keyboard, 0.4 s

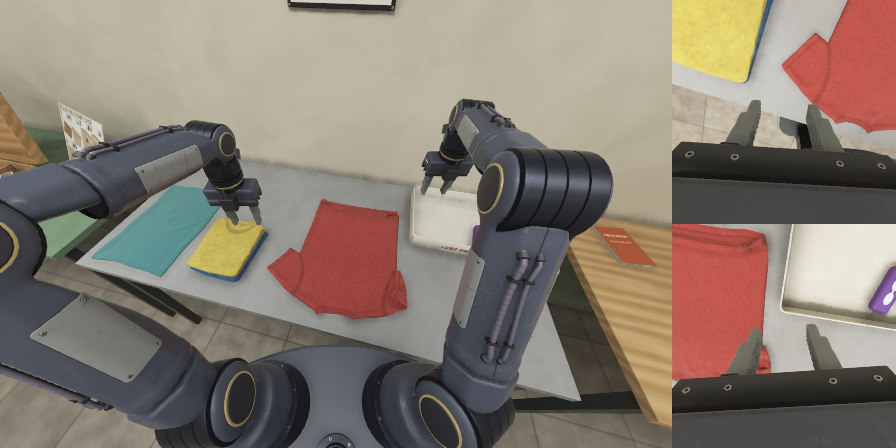R 292 448 509, 0 100 9, 100 0 0, 48. L -237 447 389, 0 100 0, 100 0 0, 50. Base. Head 0 50. Camera 708, 0 77 64, 100 0 0

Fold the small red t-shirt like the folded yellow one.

R> a1 L> a1 B -1 -8 1.7
